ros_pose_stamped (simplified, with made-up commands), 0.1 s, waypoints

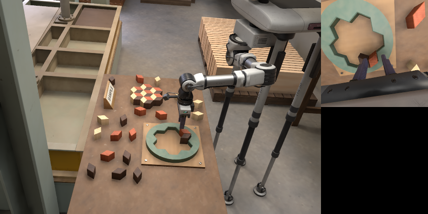R 664 318 91, -1 1 -100, -24 -97 0, 40. Base. Camera 1164 1357 1020, -28 -75 -59, -95 29 9
pose: {position: {x: 0.6637, y: 0.3177, z: 0.0911}, orientation: {x: -0.993, y: 0.119, z: 0.005, w: 0.002}}
gripper: {position: 0.0396}
base: {forward: 0.0000, left: 0.0000, turn_left: 0.000}

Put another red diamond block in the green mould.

pose: {position: {x: 0.6924, y: 0.2177, z: 0.0915}, orientation: {x: -0.998, y: 0.055, z: 0.003, w: 0.000}}
gripper: {position: 0.0496}
base: {forward: -0.0001, left: -0.0002, turn_left: 0.000}
